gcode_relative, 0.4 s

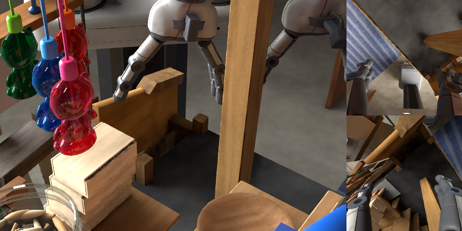R 671 -23 169, 10 -14 -98, -11 98 -15, 126, tips 0 -75 146, 12 74 147, -12 74 147. L 684 170 178, 0 0 -100, 0 -100 0, 126, tips 0 75 145, 12 -74 147, -12 -74 147. Camera 1332 -117 665, -77 11 -63, 14 99 1

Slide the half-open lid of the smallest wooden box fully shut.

M2
